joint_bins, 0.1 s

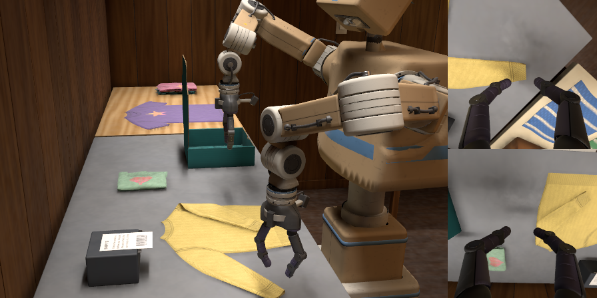R joints 124 26 -113 114 -71 23 86, 360 -199 181, 0 0 -100, 0 100 0, 39, tips 0 -28 146, 0 27 146. L joints 111 48 -122 122 -69 2 110, 327 319 73, 0 0 -100, -63 77 0, 39, tips 0 28 146, 0 -27 147. Torso joints 462. Base. Camera 560 1200 628, -13 -94 -32, -99 13 0

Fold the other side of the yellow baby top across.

128 128 128 128 128 128 128 79 128 128 128 128 128 128 123 127 127 125 131 124 126 79 128 128 128 128 128 128 128 128 128 128
